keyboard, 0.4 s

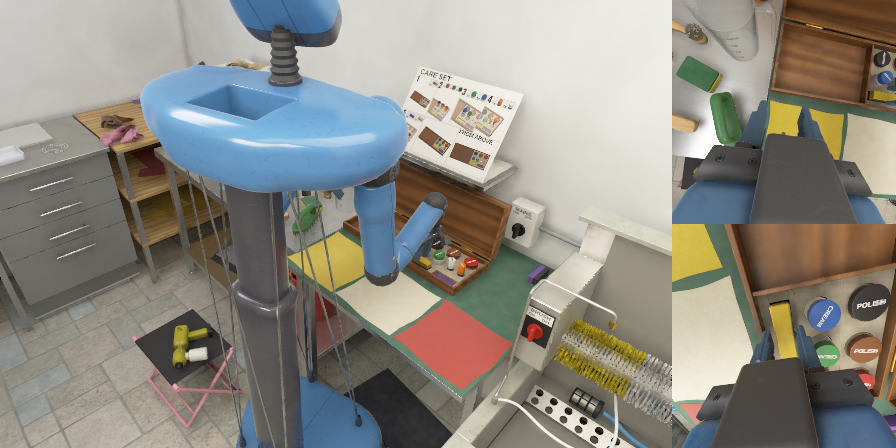R 296 1029 1352, -10 99 11, 75 0 67, 33. L -5 878 1524, 42 83 37, 67 0 -75, 44. Base. Camera 1949, 0 56 83, 100 0 0

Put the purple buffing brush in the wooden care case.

R> r10
